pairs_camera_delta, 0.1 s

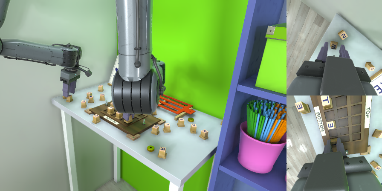R -60 82 913, -20 83 52, 68 -27 69, 19. L -371 -16 1109, -24 86 45, 33 -37 87, 40. Base. Camera 495, 4 -92 -40

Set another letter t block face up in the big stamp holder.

R: position x=+0 y=+4 z=+2 grip=-19 | L: position x=+0 y=+11 z=+4 | base forward=+0 left=+0 turn_left=+0.0
